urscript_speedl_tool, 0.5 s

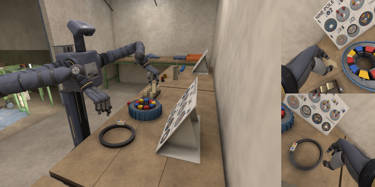R -189 338 635, 0 100 0, 93 0 -37, 18, tips 15 23 124, 15 70 126, 7 44 74, -10 41 66, -21 39 59. L 84 326 1021, 3 100 -2, -92 3 39, 10, tips 15 -29 124, 15 -65 125, 7 -45 63, -10 -42 56, -22 -42 51. Base. Camera 505, -1 36 93, 100 4 0

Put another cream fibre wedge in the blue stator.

speedl(in_tool([0.000, 0.000, 0.000, 0.00, 0.00, 0.00]), a=5) # right
rq_move(207) # right
set_thumb([0.000, 0.000, 0.000]) # right
set_index([0.000, 0.000, 0.000]) # right
set_middle([0.000, 0.000, 0.000]) # right
set_ring([0.000, 0.000, 0.000]) # right
set_little([0.000, 0.000, 0.000]) # right
speedl(in_tool([0.206, -0.060, 0.038, 0.01, -0.01, 0.00]), a=5) # left
rq_move(255) # left
set_thumb([0.000, 0.000, 0.000]) # left
set_index([0.000, 0.000, 0.000]) # left
set_middle([0.000, 0.000, 0.000]) # left
set_ring([0.000, 0.000, 0.000]) # left
set_little([0.000, 0.000, 0.000]) # left
set_base([0.000, 0.000, 0.000])
